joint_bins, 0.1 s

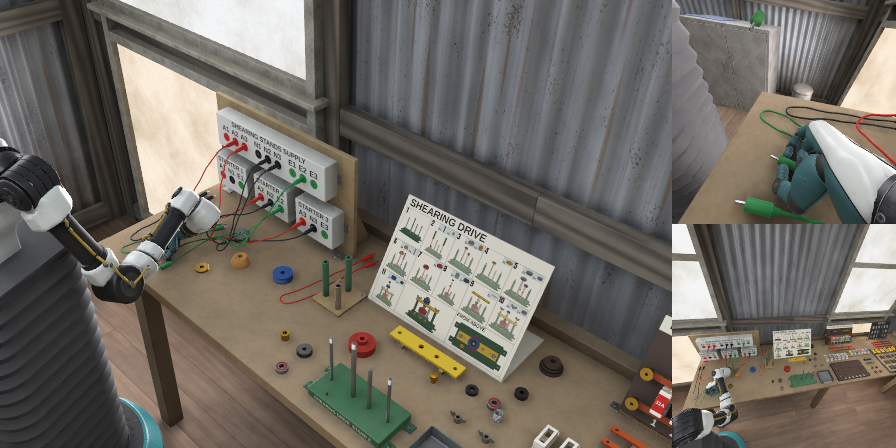R joints 10 18 98 66 -105 -39, 354 -185 -5, -43 21 -88, 43 90 0, 2, tips 19 35 104, 19 59 106, 7 45 62, -11 43 56, -22 42 51. Torso joints 397. Base. Camera -831 -1340 1271, 72 36 -59, 44 -90 0

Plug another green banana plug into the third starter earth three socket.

129 128 127 128 128 128 20 128 127 128 128 129 128 128 128 128 128 128 128 128 128 128 128 128 128 128
